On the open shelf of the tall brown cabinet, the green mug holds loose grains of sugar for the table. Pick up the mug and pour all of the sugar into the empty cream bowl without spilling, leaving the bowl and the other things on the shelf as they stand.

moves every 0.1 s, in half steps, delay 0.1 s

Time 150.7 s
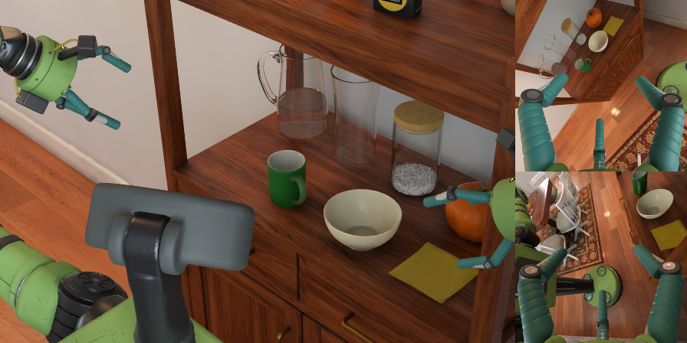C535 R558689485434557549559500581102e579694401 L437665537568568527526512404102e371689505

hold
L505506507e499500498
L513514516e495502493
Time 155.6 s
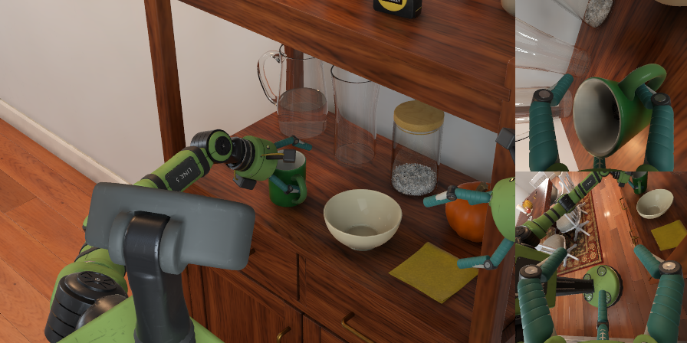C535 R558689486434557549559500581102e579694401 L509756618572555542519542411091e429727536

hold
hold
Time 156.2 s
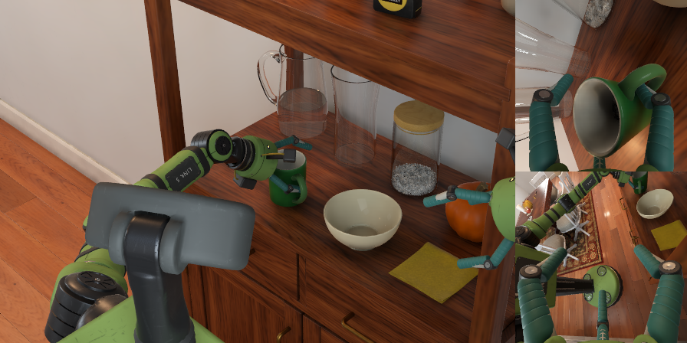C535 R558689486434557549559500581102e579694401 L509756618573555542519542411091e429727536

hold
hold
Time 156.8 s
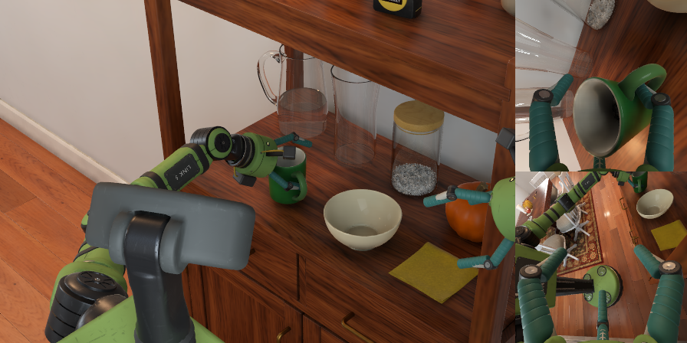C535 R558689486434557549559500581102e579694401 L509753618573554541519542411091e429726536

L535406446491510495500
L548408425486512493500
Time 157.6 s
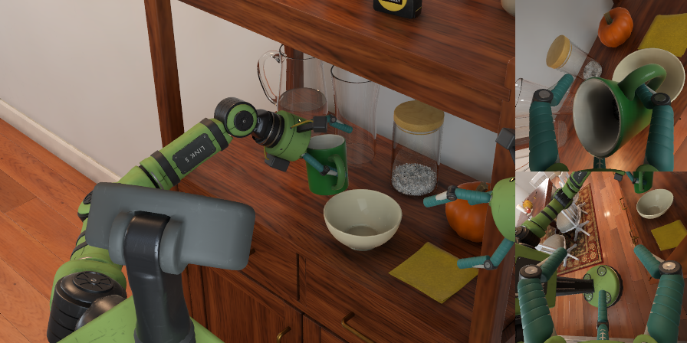C535 R558689486434557549559500581102e579694401 L529730589582554520511519402091e428720538

L575504385456506493500
L574516388452506495500
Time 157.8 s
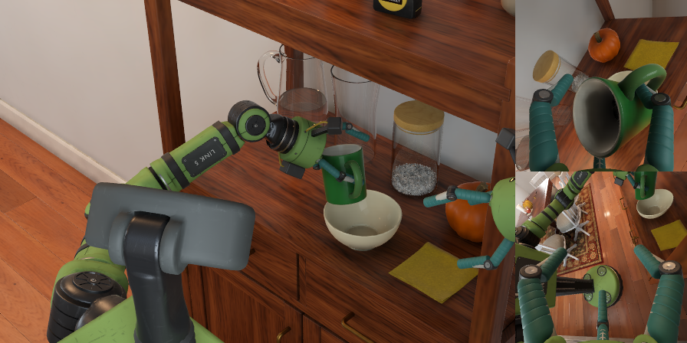C535 R558689486434557549559500581102e579694401 L537729578584553511510506401091e431720538

L563524403451504497500
L551528421457502501500
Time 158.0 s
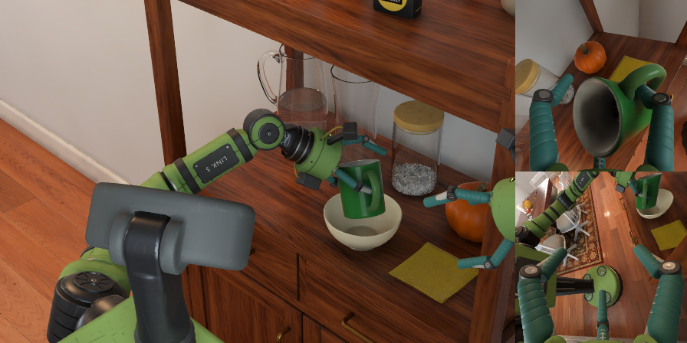C535 R558689486434557549559500581102e579694401 L543731568585553502508491401091e435722537

L531522450470500502500
L516512471483500501500
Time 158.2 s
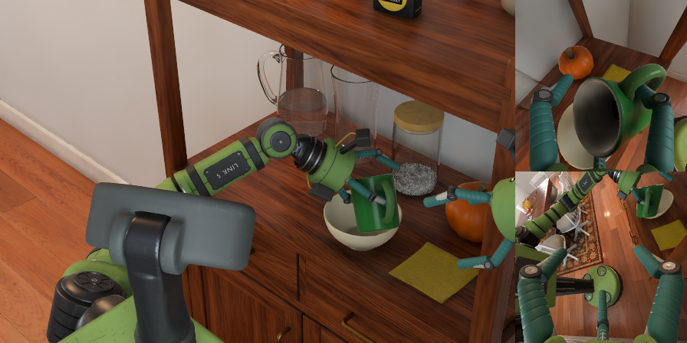C535 R558689486434557549559500581102e579694401 L548733562585553494508478403091e438724537

L504502489493500499500
hold
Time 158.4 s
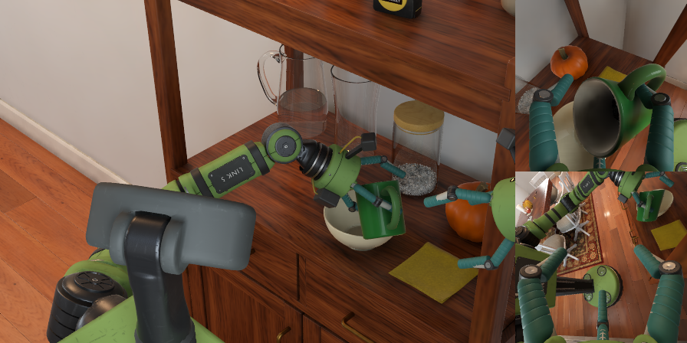C535 R558689486434557549559500581102e579694401 L549735559585553492508473404091e440725536

hold
L500498500498500501500
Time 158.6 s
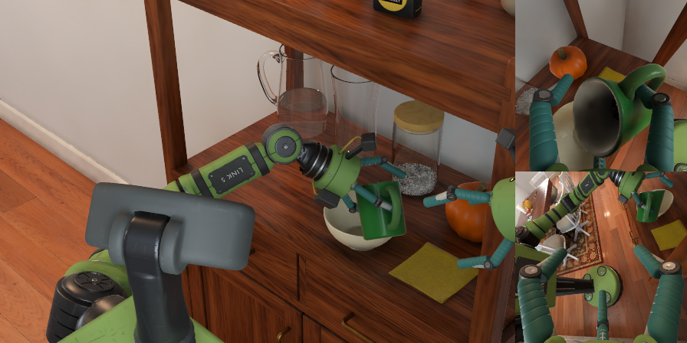C535 R558689486434557549559500581102e579694401 L549735559585552492508473404091e440725536

hold
L499498498
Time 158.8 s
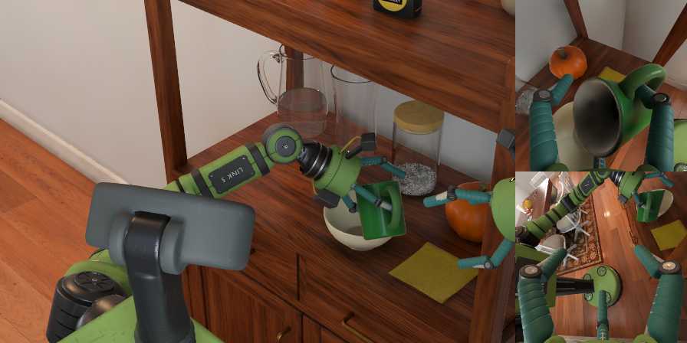C535 R558689486434557549559500581102e579694401 L549735559585553492508472404091e440725536

hold
hold
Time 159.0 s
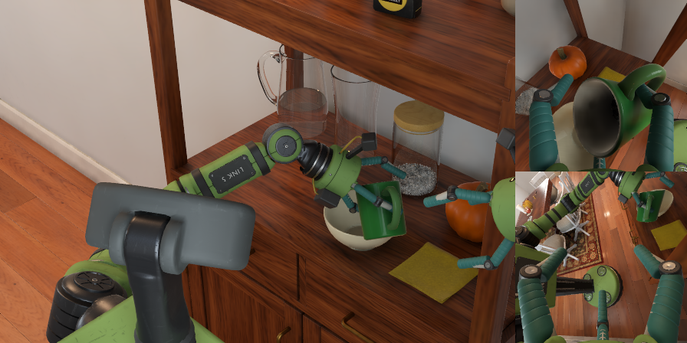C535 R558689486434557549559500581102e579694401 L549735559585553491508472404091e440725536

L501500502493496499500
L504500505484490498500
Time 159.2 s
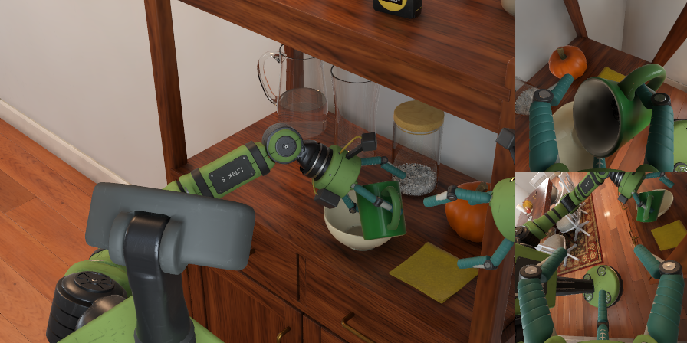C535 R558689486434557549559500581102e579694401 L549735559585553492508472404091e440725536

L507504512471484497500
L509506516459478496500
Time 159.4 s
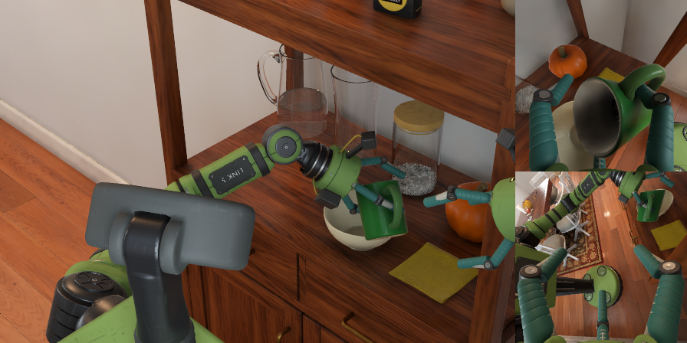C535 R558689486434557549559500581102e579694401 L550735560585551492511467406091e440725536

L508510518452476495500
L509510520450474491500
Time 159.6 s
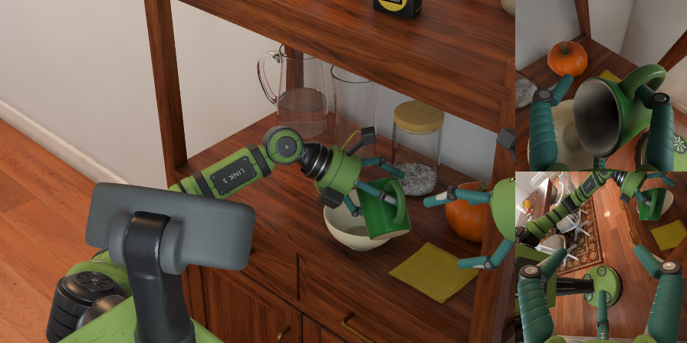C535 R558689486434557549559500581102e579694401 L551736562587549491517454413091e441726536

L506510524450476489500
L504512524450476489500
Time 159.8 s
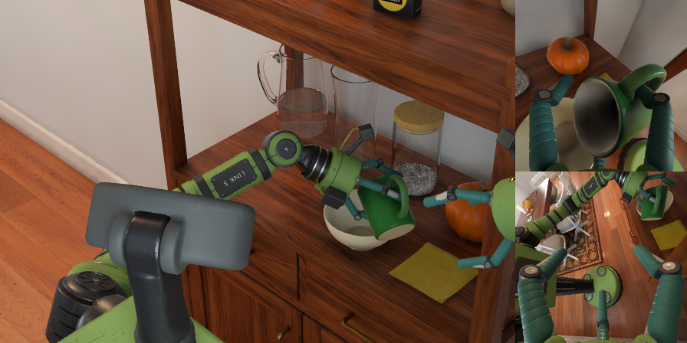C535 R558689486434557549559500581102e579694401 L552737564589545491522440423091e442728535

L501514523449480487500
L499512524448480485500
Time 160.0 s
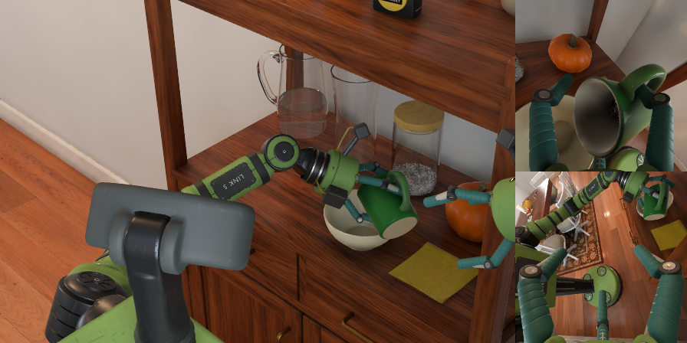C535 R558689486434557549559500581102e579694401 L552738566591540490525428435091e442730534

L496512526450484485500
L495508524450486485500
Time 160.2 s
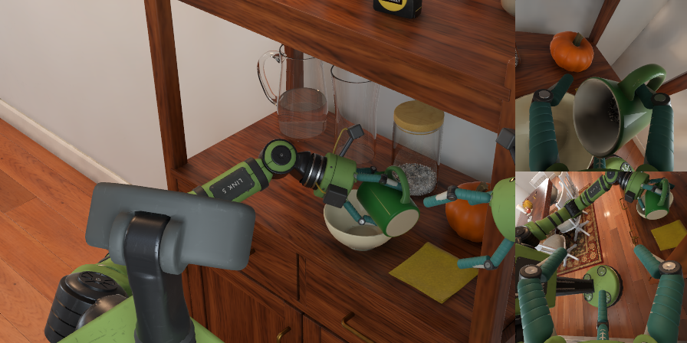C535 R558689486434557549559500581102e579694401 L552739568594534490524417449091e443732534

L494506522454488485500
L494504518459490485500
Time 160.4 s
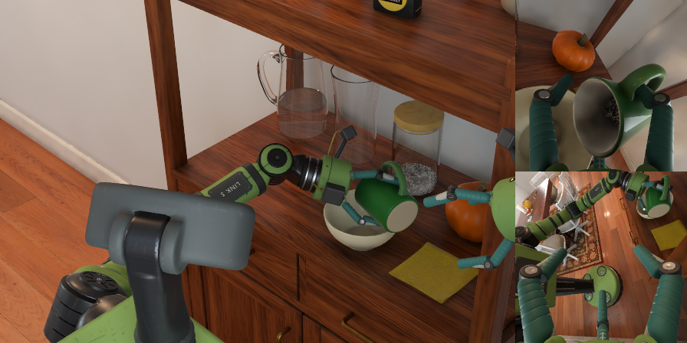C535 R558689486434557549559500581102e579694401 L551740570596527489521409464091e443734533

L494502516463492485500
L494500511468494487500
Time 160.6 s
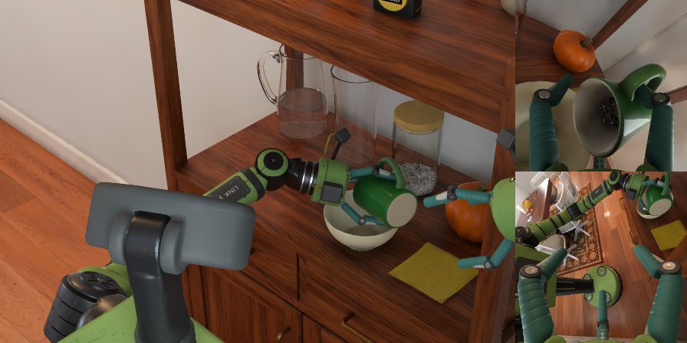C535 R558689486434557549559500581102e579694401 L551741572597521489518405476091e444736532

L496498511474496490500
L495498509476498491500
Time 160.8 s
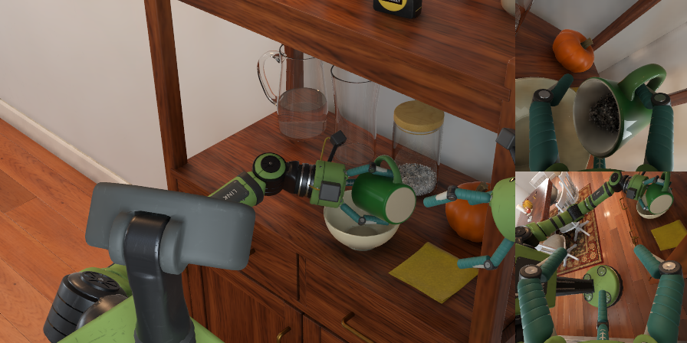C535 R558689486434557549559500581102e579694401 L550741573598516489514402486091e444737531

L495498509478498490500
L495496509478498490500
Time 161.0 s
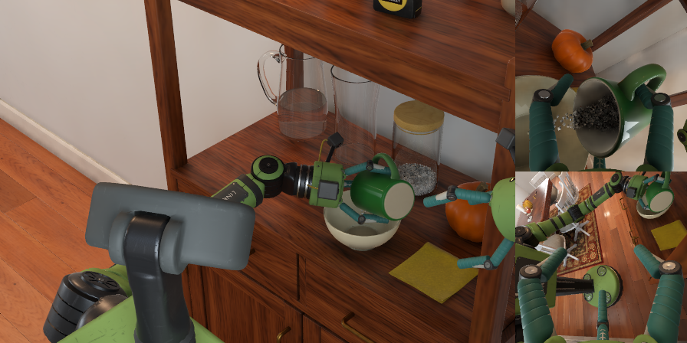C535 R558689486434557549559500581102e579694401 L550741574599512488511401493091e445738530

L495494509478498490500
L494492507478500490500
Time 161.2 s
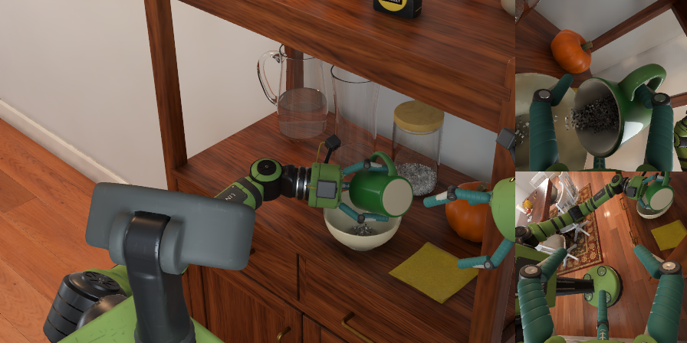C535 R558689486434557549559500581102e579694401 L549741575599508488508400500091e446739530

L494492507478500490500
L494492507479500492500
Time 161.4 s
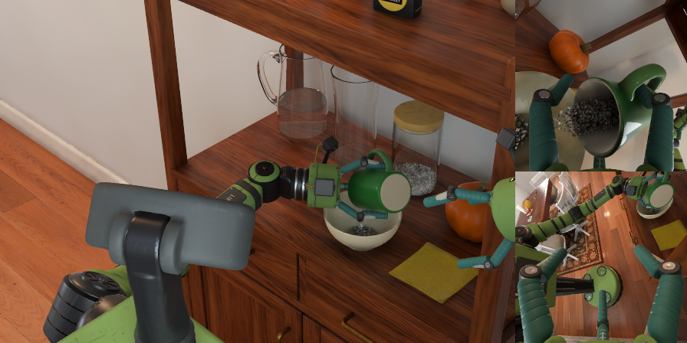C535 R558689486434557549559500581102e579694401 L549740576599504488505400507091e447739529

L495492509479500492500
L494492507481500491500
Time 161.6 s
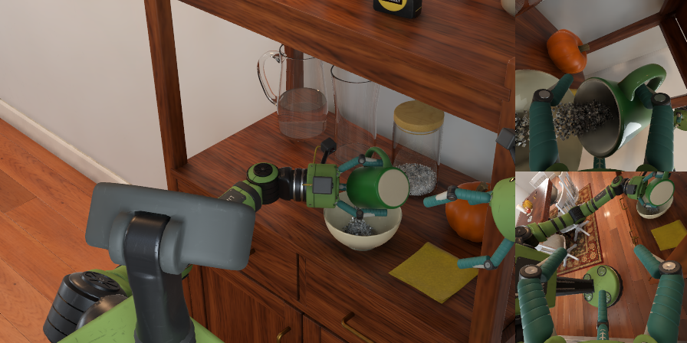C535 R558689486434557549559500581102e579694401 L548740577599500488502401514091e447740529

L496490506483500492500
L498492505489500494500
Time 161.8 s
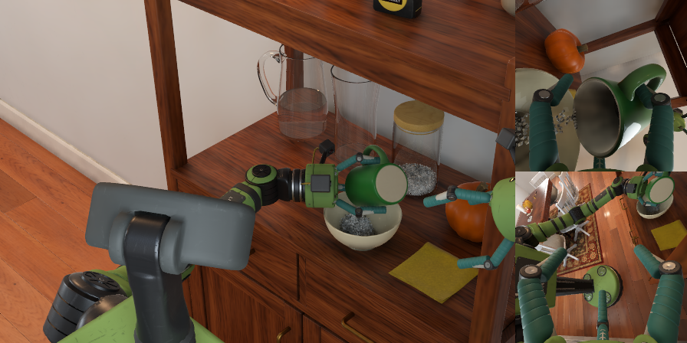C535 R558689486434557549559500581102e579694401 L548739577599496488499402520091e448740529

L499494503492502497500
hold
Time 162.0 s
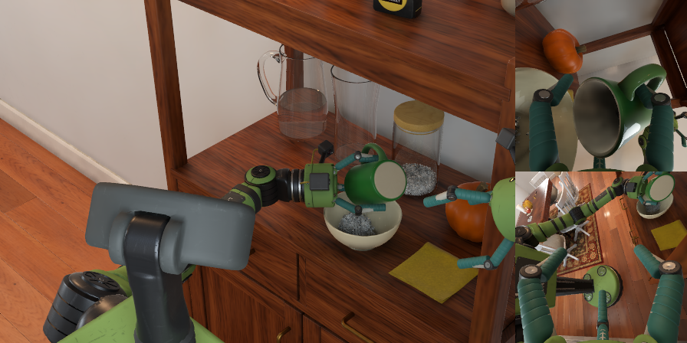C535 R558689486434557549559500581102e579694401 L548739578599494488497403523091e449740529

L500496500497500499500
hold
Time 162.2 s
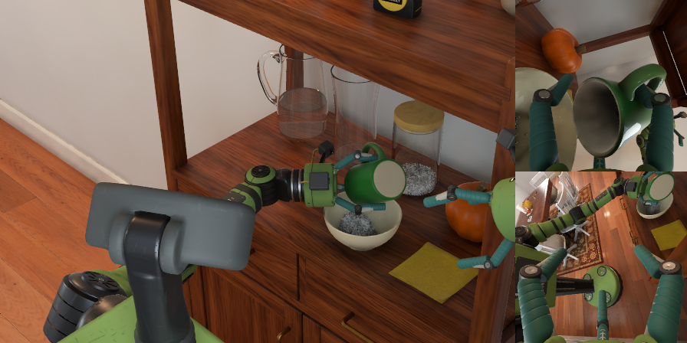C535 R558689486434557549559500581102e579694401 L548738578599494488497403524091e450739529

hold
hold
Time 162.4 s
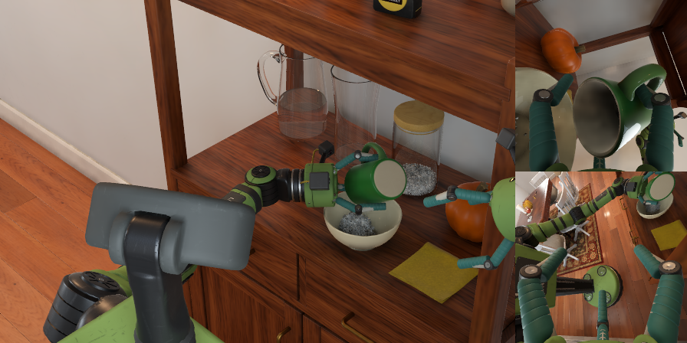C535 R558689486434557549559500581102e579694401 L548738578599494488497403525091e449740529

hold
hold
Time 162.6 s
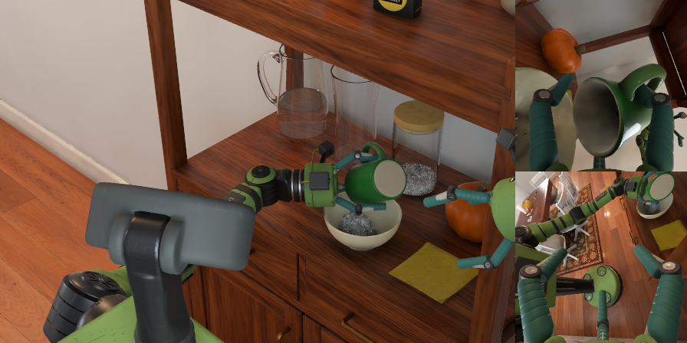C535 R558689486434557549559500581102e579694401 L548738578599494488497403525091e449740529

L498500501
hold
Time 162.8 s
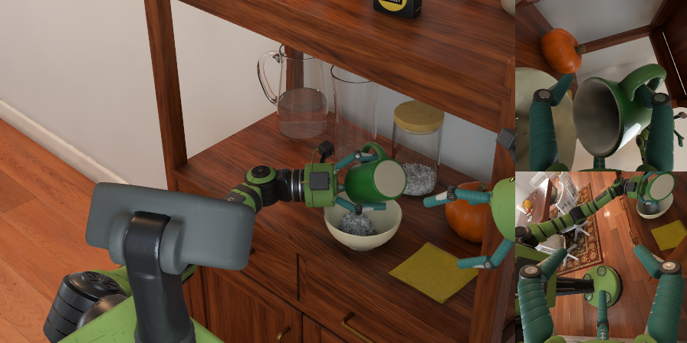C535 R558689486434557549559500581102e579694401 L548738578599494488497403525091e449740529

hold
hold
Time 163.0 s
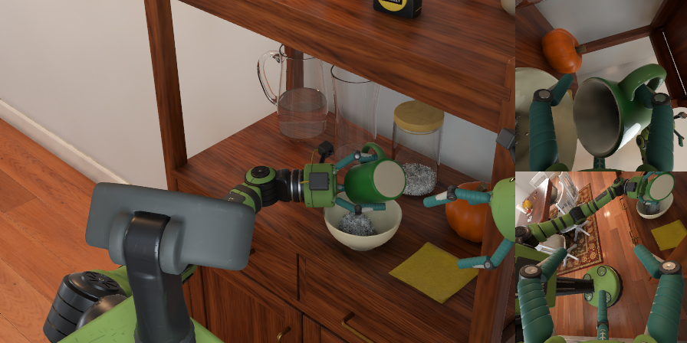C535 R558689486434557549559500581102e579694401 L548739578599494488497403524091e449740529

L498488501507498501500
L495476504519496503500
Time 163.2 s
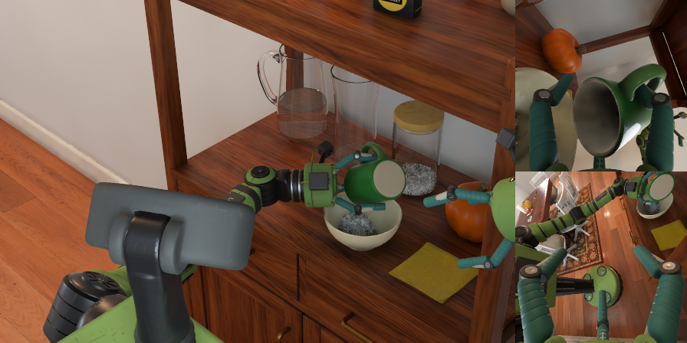C535 R558689486434557549559500581102e579694401 L548739578599494488497403524091e449740529

L488460512537492506500
L480450519551490508500
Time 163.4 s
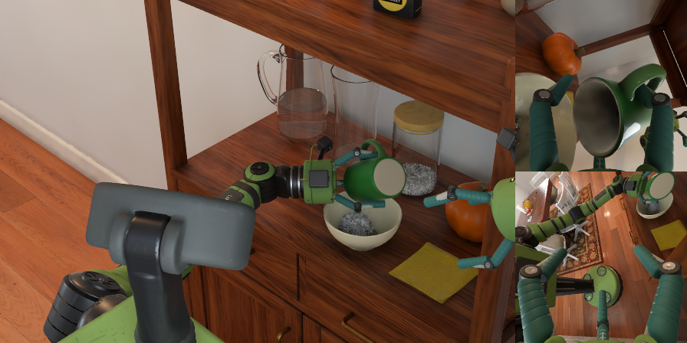C535 R558689486434557549559500581102e579694401 L547736579599496489498402518091e448739529

L471448530563490510500
L464454537568490512500
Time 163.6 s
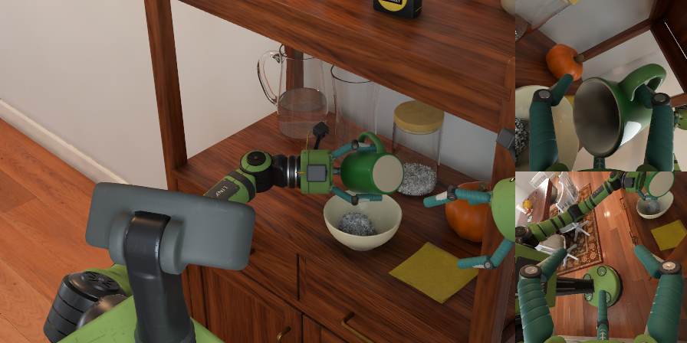C535 R558689486434557549559500581102e579694401 L545732581600500492500400500091e445738530

L457468542569490514500
L455476548568490516500
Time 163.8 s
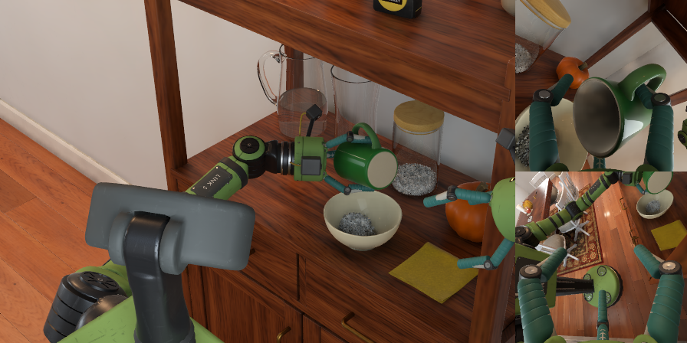C535 R558689486434557549559500581102e579694401 L542728584600506496505403478091e442735532

L452488551567492519500
L449496553568494521500
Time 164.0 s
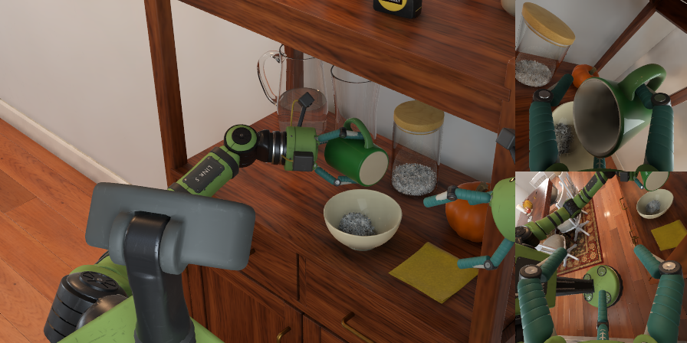C535 R558689486434557549559500581102e579694401 L538726588599512501511410458091e439732534

L448506555566496522500
L446514556567496524500
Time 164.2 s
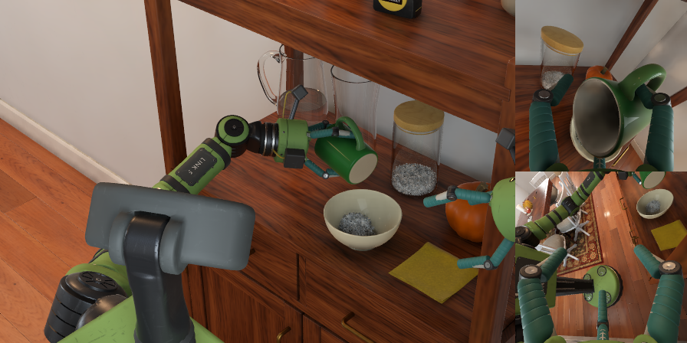C535 R558689486434557549559500581102e579694401 L533726593598519506518423439091e436730535

L448520555566498526500
L449528554565498529500
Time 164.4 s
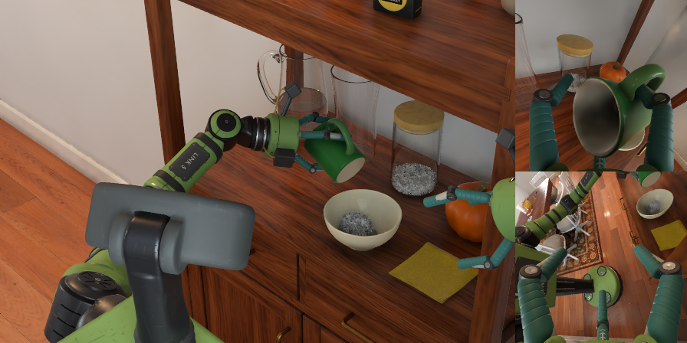C535 R558689486434557549559500581102e579694401 L528727598596524512524439425091e434728536

L452532551564500531500
L453536548563500534500
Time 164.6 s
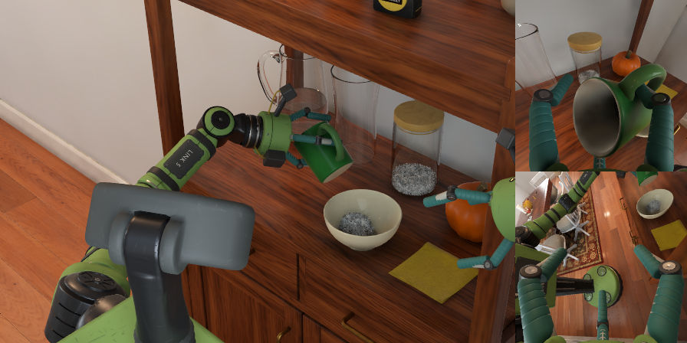C535 R558689486434557549559500581102e579694401 L523730603594530518530458414091e432727536

L456540545561502537500
L458544544560504538500
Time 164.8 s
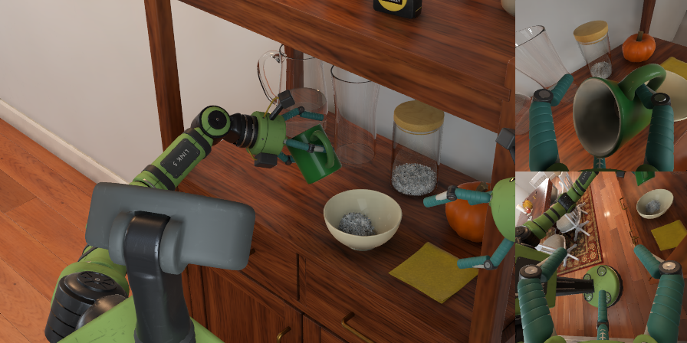C535 R558689486434557549559500581102e579694401 L519734608590537524533480408091e431726536

L464548537557508541500
L467550534556508544500
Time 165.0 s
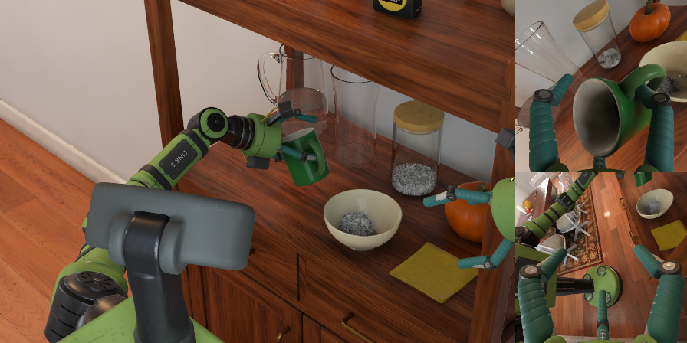C535 R558689486434557549559500581102e579694401 L516738612585542530532502405091e429725536

L470558530549508544500
L472564527543508540500
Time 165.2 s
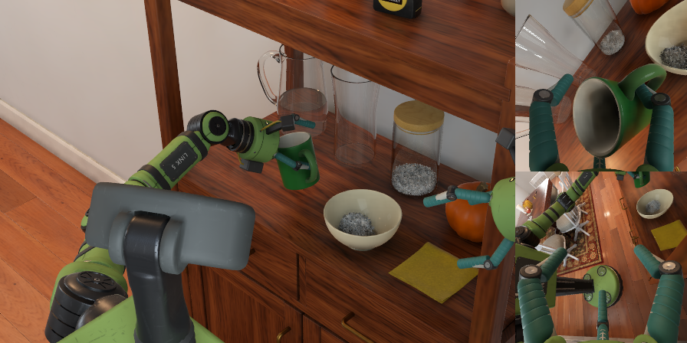C535 R558689486434557549559500581102e579694401 L513743615580548536528523407091e429725537

L480564519527506528500
L488556512
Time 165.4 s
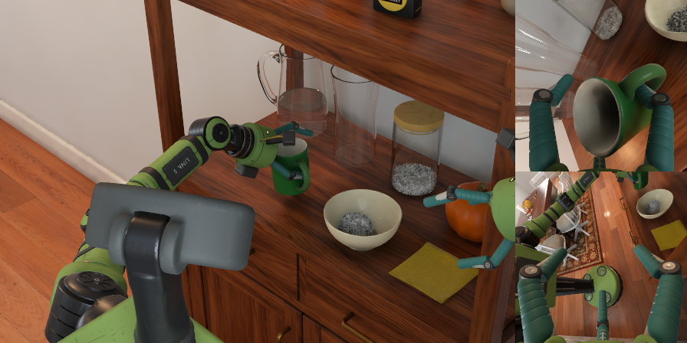C535 R558689486434557549559500581102e579694401 L510749617574553540521538410091e429725536

L495538504
L498520501
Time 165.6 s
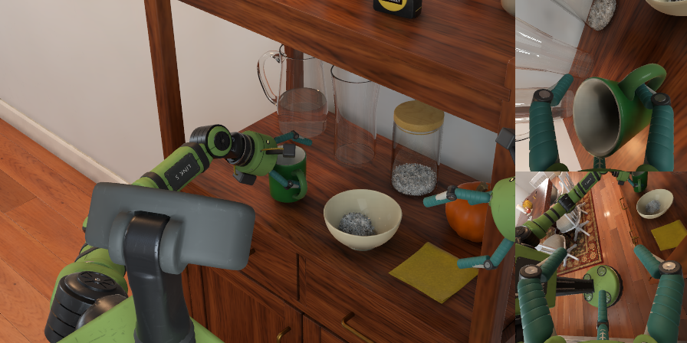C535 R558689486434557549559500581102e579694401 L509754618573555541520541411091e429726536

hold
hold
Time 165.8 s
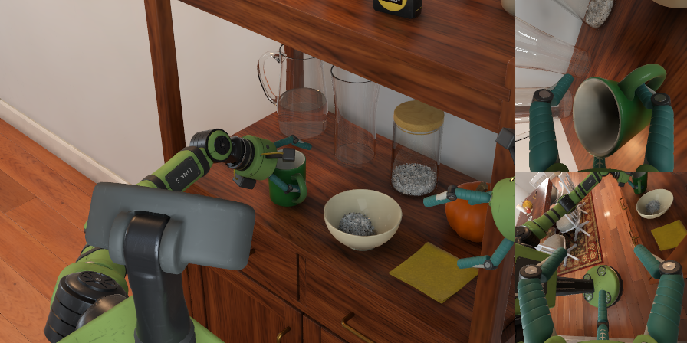C535 R558689486434557549559500581102e579694401 L509756618573554541520541411091e430727536

L499498498501500502500
hold
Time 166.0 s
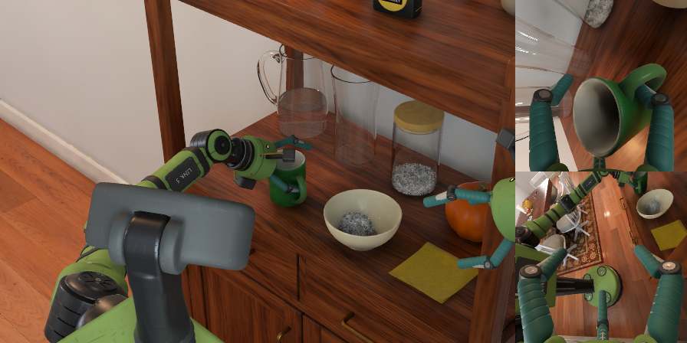C535 R558689486434557549559500581102e579694401 L509756618573555541520541411091e430727536

hold
L500498500502500499511
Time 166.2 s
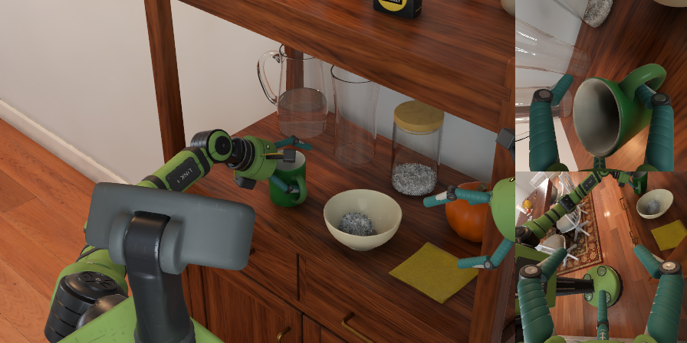C535 R558689486434557549559500581102e579694401 L509756618572555542519542411091e430727536

hold
hold
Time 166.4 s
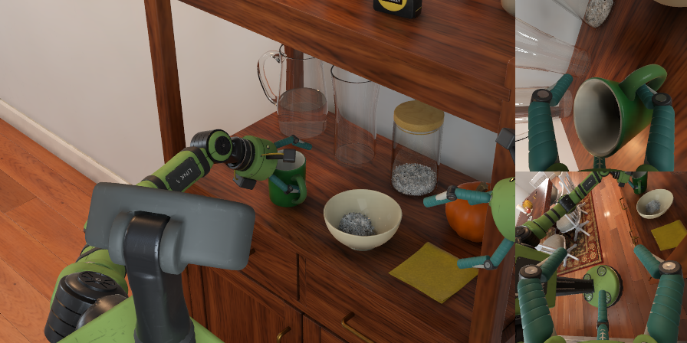C535 R558689486434557549559500581102e579694401 L509756619573554542520542412097e430727536

hold
L497502499
